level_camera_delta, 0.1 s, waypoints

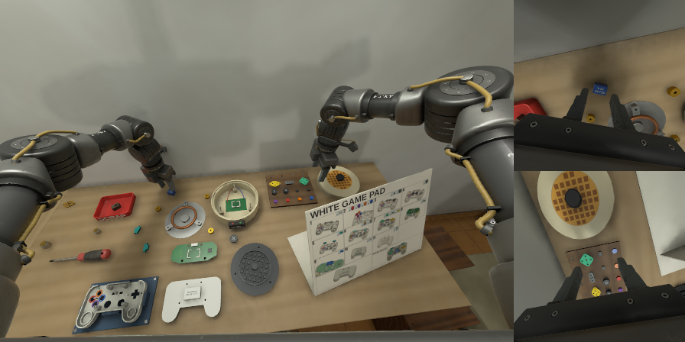R 226 565 484, 0 100 0, 12 0 -99, 64. L -383 645 480, 0 100 0, 95 0 -31, 40. Base. Camera 700, -1 76 65, 100 2 0

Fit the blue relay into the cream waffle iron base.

R500502501500500501500 L500510500500501500497 B500500500
